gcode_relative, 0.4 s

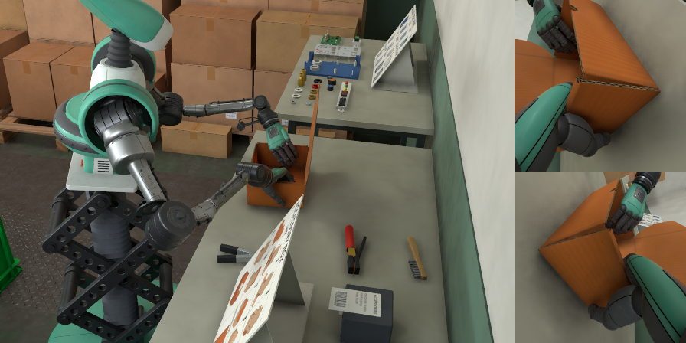R 496 -93 35, 53 -2 -85, 25 96 14, 13, tips 15 29 124, 21 57 126, 4 58 126, -13 59 122, -28 62 109. L 562 151 18, 51 -14 -85, 17 98 -6, 4, tips 12 -31 125, 20 -49 123, 4 -51 125, -12 -53 121, -28 -54 109. Base. Camera 157 -1586 993, 15 86 -49, 99 -16 2

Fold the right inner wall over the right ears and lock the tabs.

T1 G91 G1 X-1.0 Y-2.2 Z0.6 A10.6 B-2.6 C-0.5 S0.0
T1 M100 (thumb) 2.9 24.0 -8.6
T1 M100 (index) -0.8 -10.9 -5.2
T1 M100 (middle) 0.8 -4.3 -3.1
T1 M100 (ring) 0.7 -2.0 -1.1
T1 M100 (little) 0.4 -0.7 0.2
T2 G91 G1 X0.0 Y0.0 Z0.0 A0.0 B0.0 C0.0 S0.0
